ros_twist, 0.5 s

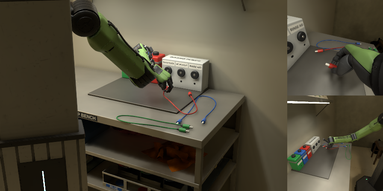R 434 -574 62, 30 -26 -92, -77 -63 -7, 11, tips 15 34 124, 24 59 126, 6 60 125, -10 43 56. Base. Camera -1178 -58 654, 91 -23 -35, -25 -97 0

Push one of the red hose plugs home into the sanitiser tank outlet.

twist: {linear: {x: 0.008, y: 0.013, z: -0.001}, angular: {x: -0.05, y: -0.11, z: 0.06}}
gripper: {position: 0.000}
thumb: {thumb_x: -0.001, thumb_y: -0.015, thumb_z: 0.008}
index: {index_x: 0.002, index_y: 0.007, index_z: 0.005}
middle: {middle_x: -0.001, middle_y: 0.004, middle_z: 0.004}
ring: {ring_x: 0.000, ring_y: 0.000, ring_z: 0.000}
cmd_vel: {linear: {x: 0.000, y: 0.000}, angular: {z: 0.000}}
